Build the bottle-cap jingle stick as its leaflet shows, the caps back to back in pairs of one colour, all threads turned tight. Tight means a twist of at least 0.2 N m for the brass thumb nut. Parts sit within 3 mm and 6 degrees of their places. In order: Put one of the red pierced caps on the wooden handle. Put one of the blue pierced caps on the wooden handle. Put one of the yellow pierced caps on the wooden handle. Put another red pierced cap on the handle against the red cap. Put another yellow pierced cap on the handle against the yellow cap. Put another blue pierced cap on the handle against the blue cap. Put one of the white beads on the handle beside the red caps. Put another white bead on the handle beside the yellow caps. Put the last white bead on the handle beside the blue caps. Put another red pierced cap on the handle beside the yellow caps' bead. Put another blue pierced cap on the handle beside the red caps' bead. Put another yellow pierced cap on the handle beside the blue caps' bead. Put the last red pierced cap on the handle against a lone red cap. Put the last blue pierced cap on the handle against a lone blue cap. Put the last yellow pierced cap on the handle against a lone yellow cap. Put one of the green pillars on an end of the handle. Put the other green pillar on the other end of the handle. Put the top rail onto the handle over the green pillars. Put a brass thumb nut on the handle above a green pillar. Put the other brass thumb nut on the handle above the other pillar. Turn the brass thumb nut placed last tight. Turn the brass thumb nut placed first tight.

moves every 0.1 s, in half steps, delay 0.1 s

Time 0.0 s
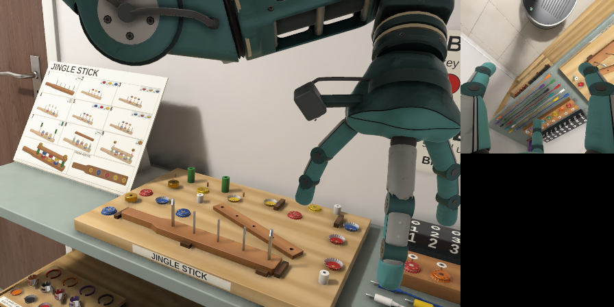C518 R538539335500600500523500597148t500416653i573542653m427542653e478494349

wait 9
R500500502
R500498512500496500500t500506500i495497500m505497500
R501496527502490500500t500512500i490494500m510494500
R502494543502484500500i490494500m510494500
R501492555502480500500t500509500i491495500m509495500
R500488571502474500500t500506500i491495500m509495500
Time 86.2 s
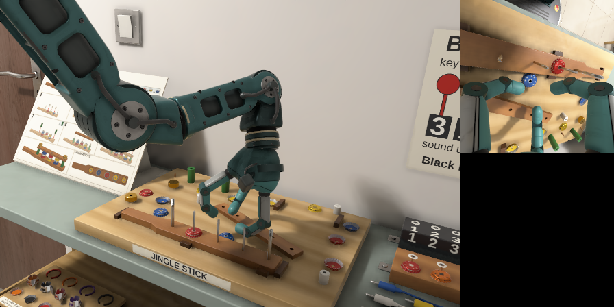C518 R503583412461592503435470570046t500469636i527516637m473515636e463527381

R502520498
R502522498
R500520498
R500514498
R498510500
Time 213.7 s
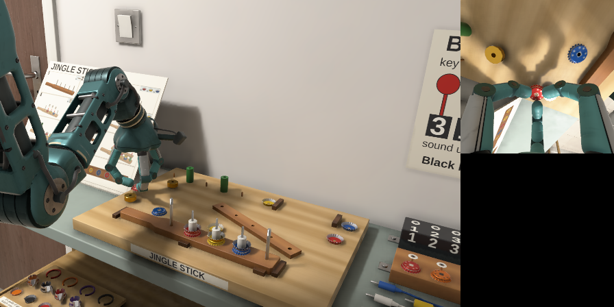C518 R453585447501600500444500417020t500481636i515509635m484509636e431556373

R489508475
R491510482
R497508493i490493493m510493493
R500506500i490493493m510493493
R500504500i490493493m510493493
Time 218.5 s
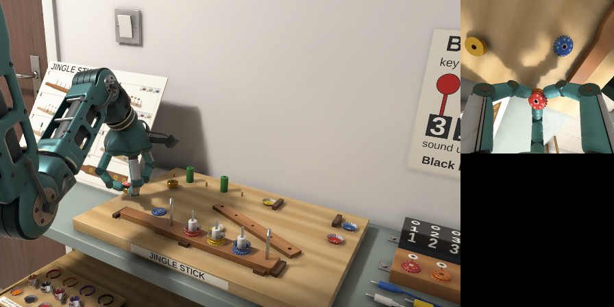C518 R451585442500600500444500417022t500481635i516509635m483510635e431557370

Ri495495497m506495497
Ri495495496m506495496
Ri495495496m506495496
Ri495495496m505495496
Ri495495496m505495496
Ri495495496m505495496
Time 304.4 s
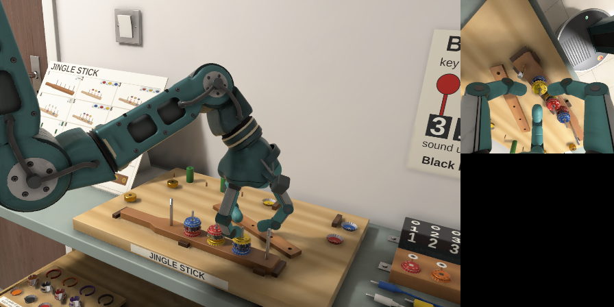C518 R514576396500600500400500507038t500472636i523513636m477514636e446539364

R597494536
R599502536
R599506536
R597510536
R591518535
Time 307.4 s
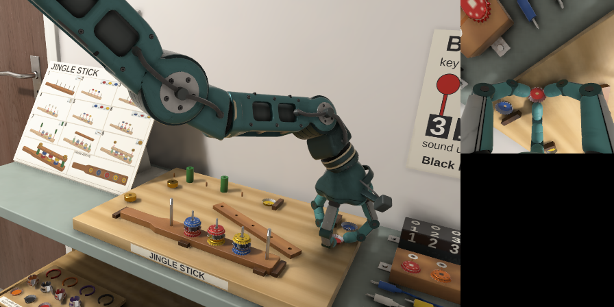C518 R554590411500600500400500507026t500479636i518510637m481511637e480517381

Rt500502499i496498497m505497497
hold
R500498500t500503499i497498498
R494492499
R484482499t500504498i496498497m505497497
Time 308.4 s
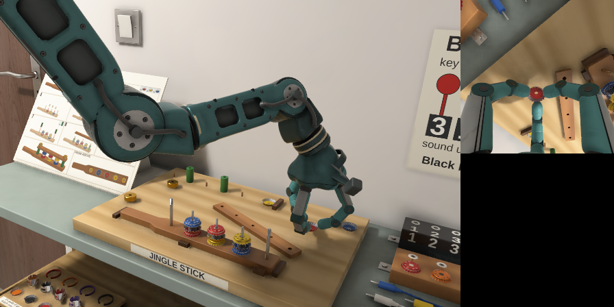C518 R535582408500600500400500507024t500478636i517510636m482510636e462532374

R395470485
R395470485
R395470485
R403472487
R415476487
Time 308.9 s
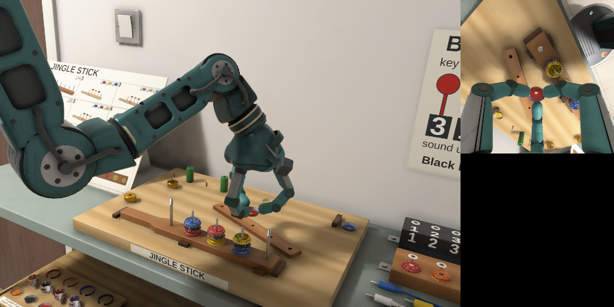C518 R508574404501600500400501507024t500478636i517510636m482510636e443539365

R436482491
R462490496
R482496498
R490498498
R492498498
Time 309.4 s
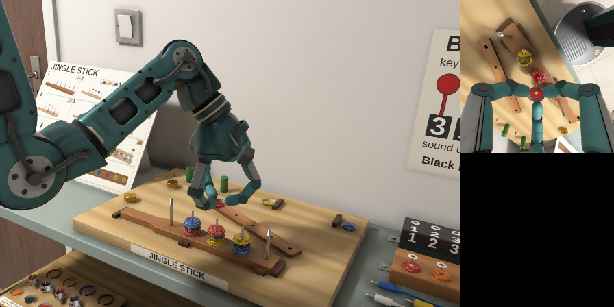C518 R498571403500600500400500507024t500478636i517510636m482510636e437541362

hold
hold
hold
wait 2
R504514491
R506524483
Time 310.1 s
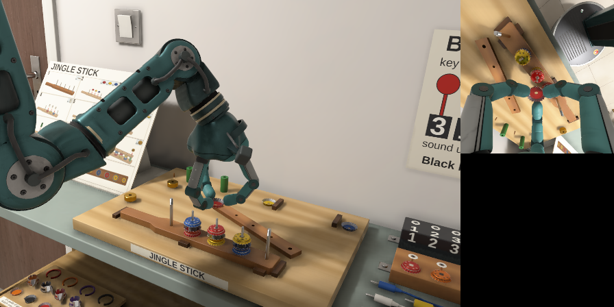C518 R497571403500600500400500507024t500478636i517510636m482510636e437541362

R503524484
R501516494
R500512498
R500510500
R500514500
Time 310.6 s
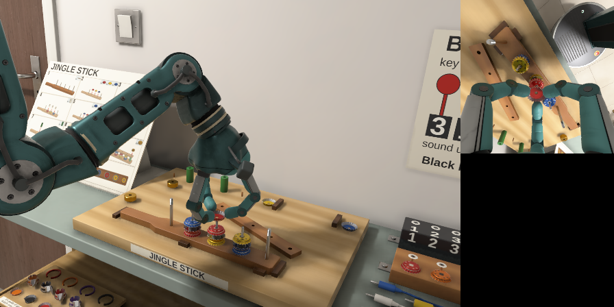C518 R498576400500600500400500507024t500478636i517510636m482510636e435541359

R500518500
R500518500
R500512500
R500508500
hold
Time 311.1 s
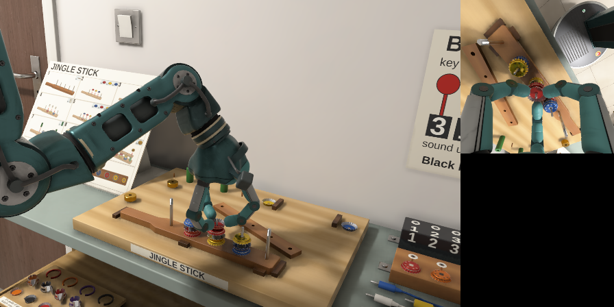C518 R498580400500600500400500507024t500478636i517510636m482510636e434541359

R500500500
hold
Rt500504498i496498498m506497497
Rt500501499i499499499m502499499
R500498500t500499500i501500500m499500500
Rt500498500i501501500m499501500
Rt500497500i502501500m498501500
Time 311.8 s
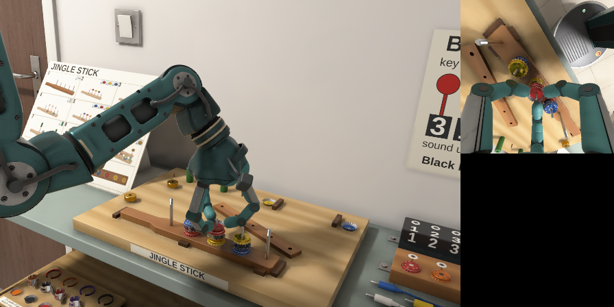C518 R498580400500600500400500507025t500478636i517510636m482510636e434541359

Rt500495500i506504500m495503500
Rt500495500i507504500m494504500
hold
hold
Ri502501500
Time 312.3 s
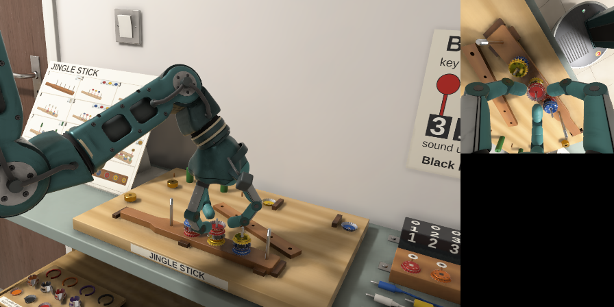C518 R498580400500600500400500507039t500472636i524514636m476514636e434541359

hold
R500498500
R502494500
R505480503
R515468505500502500500
R542456515500506498500
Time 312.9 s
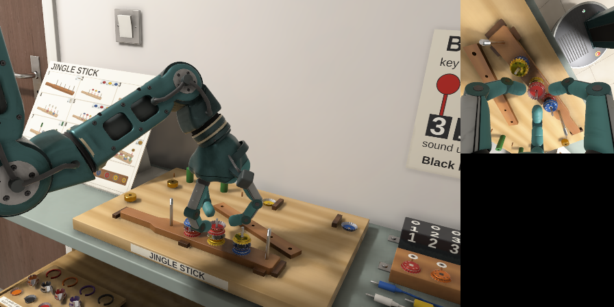C518 R499577400500600500400500508041t500471636i525514636m475514636e436541360

R569450522500512500500
R586448530500516500500
R592450531500516500500
R592450531500516500500
R590448530500516500500
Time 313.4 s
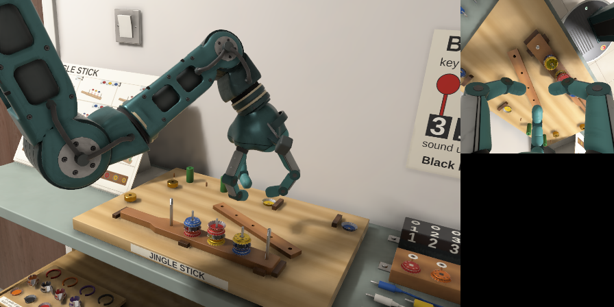C518 R518564407500600500402500519041t500471636i525514636m475514636e457533375

R590448530500516498500
R592448531498518498500
R592448531500518500500
R591448533500516500500
R592450531500516498500
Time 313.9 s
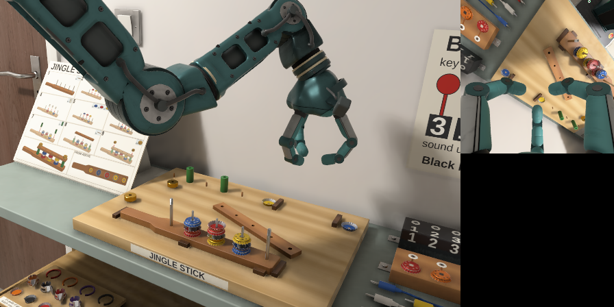C518 R543550415499600500406499534041t500471636i525514636m475514636e478515387

R588452530500516498500
R578456526500514498500
R565464521500512498500
R548476516500510498500
R529484510
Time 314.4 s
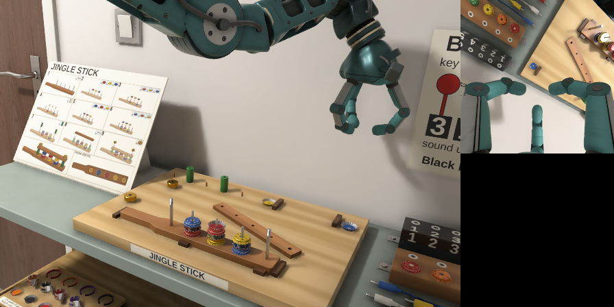C518 R563539422500600500411500546041t500471636i525514636m475514636e494490395

R513492505
hold
hold
hold
R500504500
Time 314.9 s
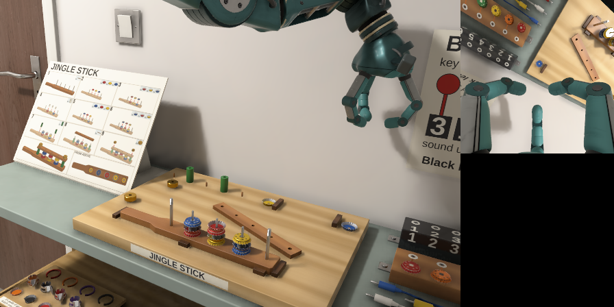C518 R566537423500600500412500547041t500471636i525514636m475514636e495486396

R500512500e500508500
R498522500e500522500
R498534500e500532500
R500544502e500534500
R500542500e502534500
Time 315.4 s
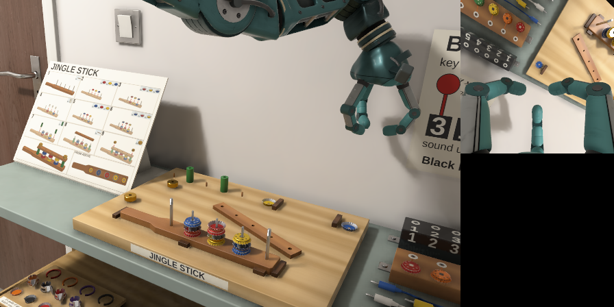C518 R566543423500600500412500547041t500471636i525514636m475514636e495492396

R500534500e502534500
R500534500e502534500
R500534500e502534500
R500534500e502536500
R500534500e502538500
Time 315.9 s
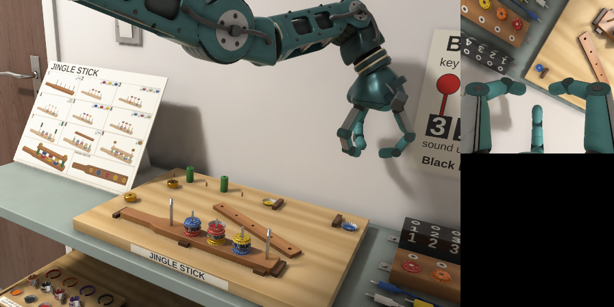C518 R566553423500600500412500547041t500471636i525514636m475514636e495501396

R500540500e500538500
R500536500e500536500
R500534500e500536500
R500534500e502536500
R498536500e502538502
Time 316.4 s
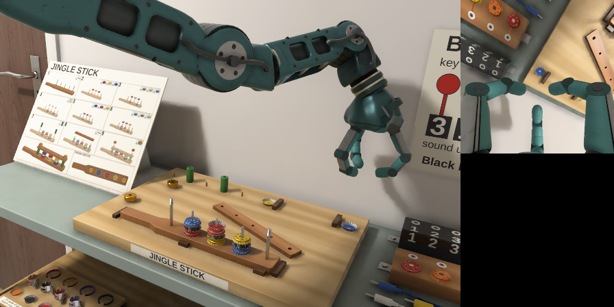C518 R566563423500600500412500547041t500471636i525514636m475514636e495511396

R500536500e500536500
R500536500e500536500
R500536500e502536500
R500538500e500538500
R500538500e500538500
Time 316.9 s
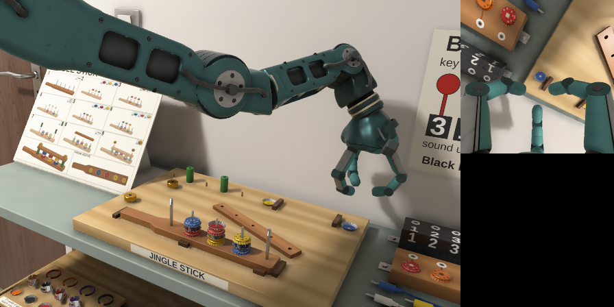C518 R566573423500600500412500547041t500471636i525514636m475514636e495521396

R500536500e500536500
R500534500e500534500
R498534500e502536502
R498532500e502536500
R500524500e502532500
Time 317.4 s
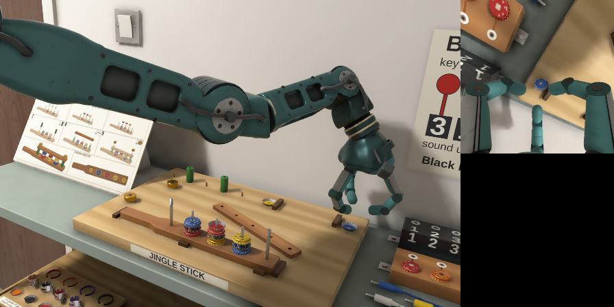C518 R566582423500600500412500547041t500471636i525514636m475514636e495530396

R500512500e502520500
R500502500e502510502
R500498500500502500500
hold
hold
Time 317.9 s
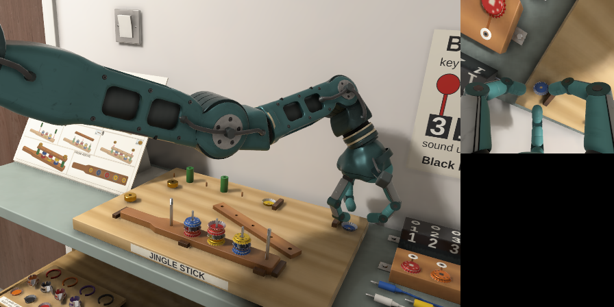C518 R566584423500600500412500548041t500471636i525514636m475514636e495533396

R498512500
R498522500500498500500
R498528500
R498526500
R500520500
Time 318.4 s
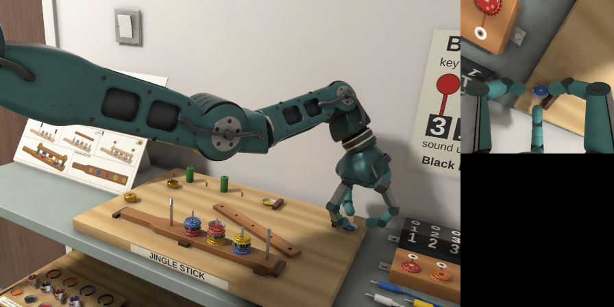C518 R566589423500600500412500547041t500471636i525514636m475514636e495535395

R500510500
R500504500
R500502500
hold
hold
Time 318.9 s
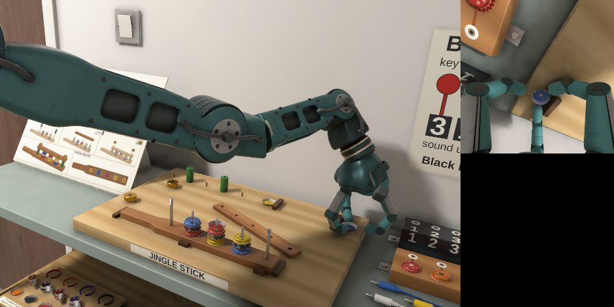C518 R566591423500600500412500547041t500471636i525514636m475514636e495535395

Rt500503500i498499500m502499500
Rt500506500i496498500m504498500
hold
Ri496498500m504498500
Rt500502500i496498500m504498500
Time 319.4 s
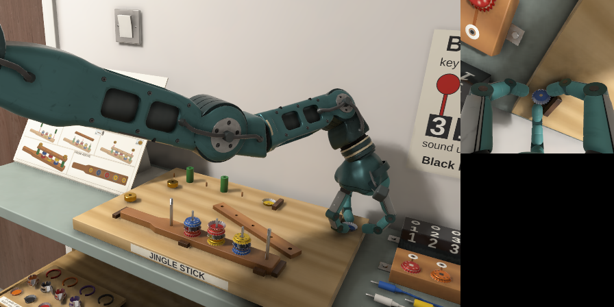C518 R566591423500600500412500547031t500477636i521512636m479512637e495535395

Rt500502500i499499500m502499500
Rt500503500i501500500m499500500
Rt500503501
Rt500503500
Rt500504500
Rt500504500
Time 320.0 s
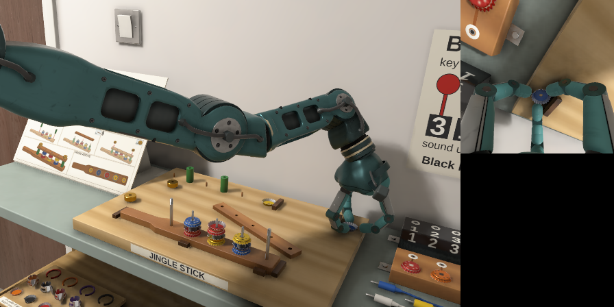C518 R566591423500600500412500547029t500482637i522513636m478513637e495535395

hold
Rt500503500
Rt500503500
Rt500499500i499500500m501500500
Rt500500498i496498498m504498498
Rt500500498i495497497m505497497
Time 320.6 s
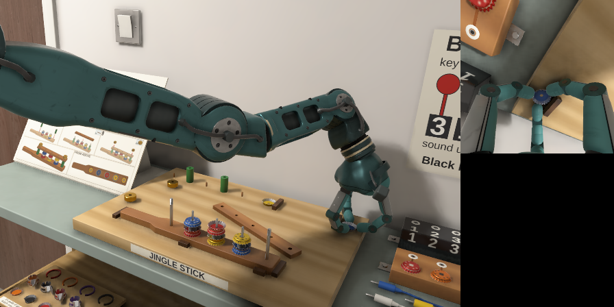C518 R566591423500600500412500547026t500485636i521512636m479512637e495535395

R500498500
R500498500t500502499
R500498500i495497498m505497498
Rt500503498m506497497
Ri494496497
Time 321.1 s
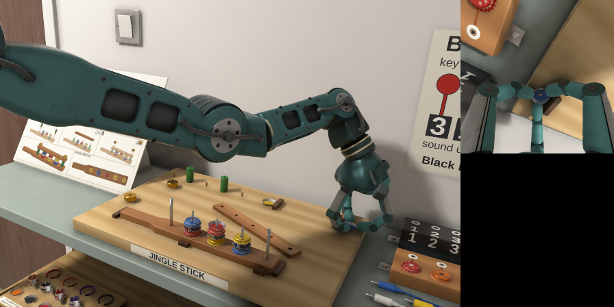C518 R566590423500600500412500547025t500485636i521512636m480512636e495535395

Rt500503498m506496496
hold
R500492500e502490500
R500480500e502476500
R500464500e502462500
R500454500e500456500
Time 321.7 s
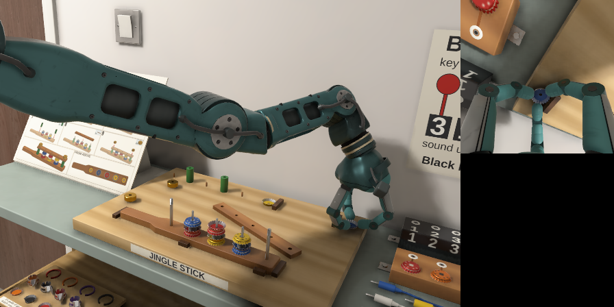C518 R566587423500600500412500547025t500485635i521512636m480512636e495530395

R500444500e502454500
R500446500e500454500
R498450500e500454500
R498454500e500454500
R500454500e500454500
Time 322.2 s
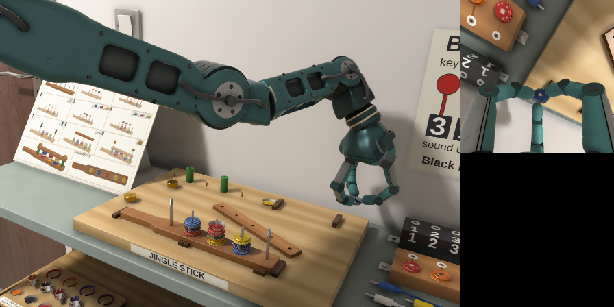C518 R566573423500600500412500547025t500485635i521512636m480512636e495518395

R500458500e502454500
R500456500e502454500
R500456500e500454500
R500456500e500454500
R498464500e500456500
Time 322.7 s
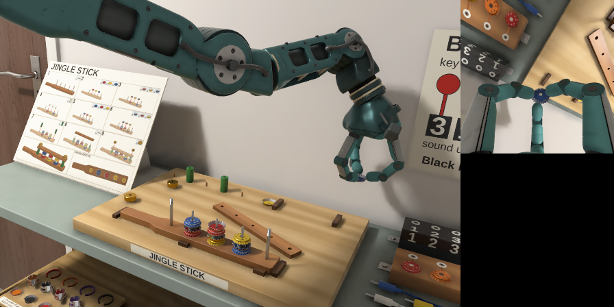C518 R566562423500600500412500547025t500485635i521512636m480512636e495506396

R498474500e500464500
Re502484500
hold
hold
Ri493496496m506496497
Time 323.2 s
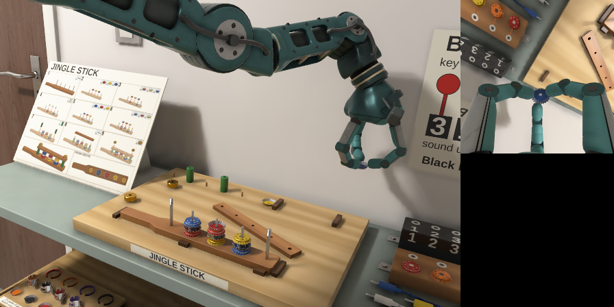C518 R566558423500600500412500547025t500485635i521512636m480512636e494502395

hold
R498498500
R484500497
R469506494500498500500
R445510491500494502500
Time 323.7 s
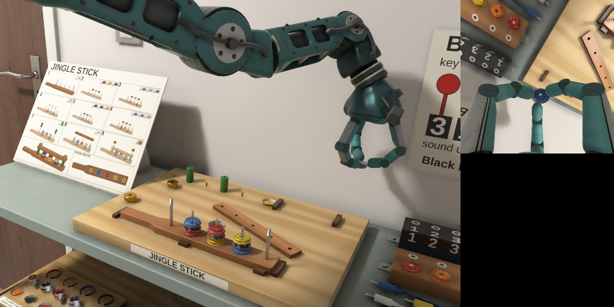C518 R564557422500600500412500547025t500485635i521512636m480512636e492508395

R425512487500488502500
R409514484500484500500
R400516482500482500500
R396516481500482500500
R395516483500482502500
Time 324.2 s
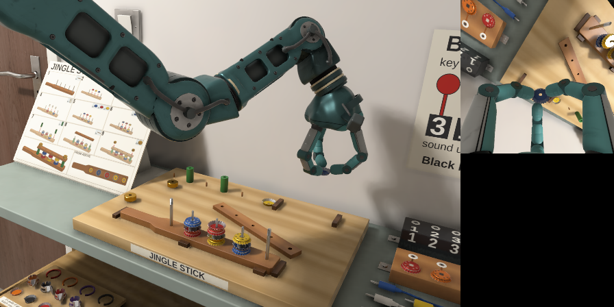C518 R542561418501600500407501536025t500485635i521512636m480512636e474532388

R395516483500482502500
R395518483500482502500
R396518481500480502500
R398516481500480502500
R397516483500482502500
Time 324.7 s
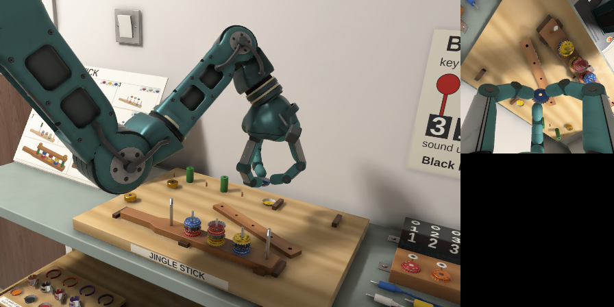C518 R514566414501600500402500519025t500485635i521512636m480512636e455547379

R397518483500482502500
R407516483500484502500
R419514486500486502500
R443510490500490500500
R468506496500494500500
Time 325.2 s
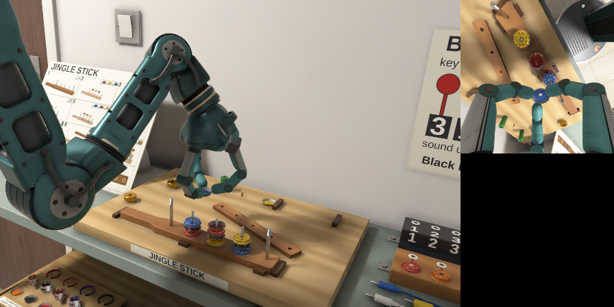C518 R490570409500600500400500505025t500485635i521512636m480512636e440553368

R486502497500496502500
R492502498
R494502499
hold
R498500500
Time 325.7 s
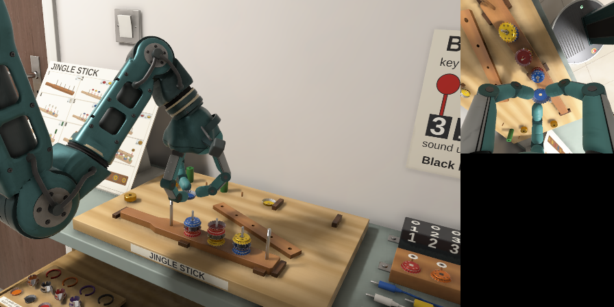C518 R486570409500600500400500502025t500485635i521512636m480512636e438554367

hold
hold
R509506494i493495495
R517512487
R515516487
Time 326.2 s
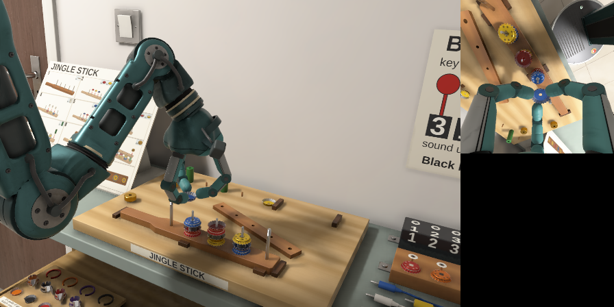C518 R488572407500600500400500502025t500485636i520512636m480512636e438554366

R508516491
R505516497
R502512498
R500510500
R500510500
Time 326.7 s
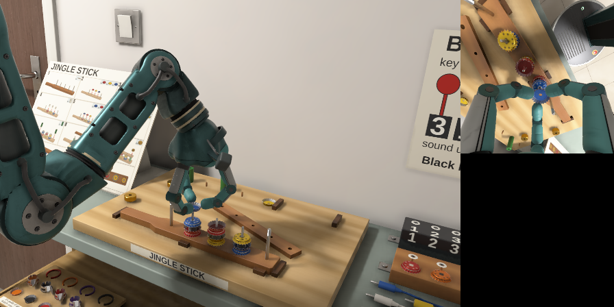C518 R489575406500600500400500502025t500485636i520512636m479512636e437554364

R500516500
R500520500
R500518500
R500512500
R500506500
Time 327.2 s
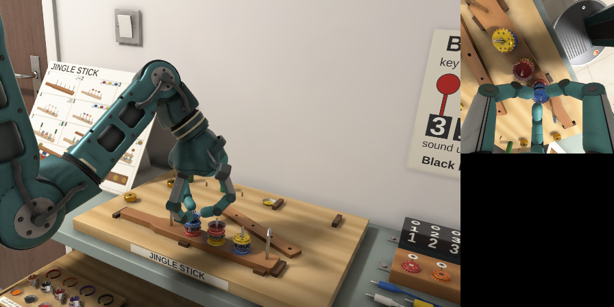C518 R489579406500600500400500502025t500485636i520512636m479512636e436555362

hold
hold
hold
Rt500501499i497497498m503498498
Rt500499500i499500500m501500500
R500498502i501501500m499500500
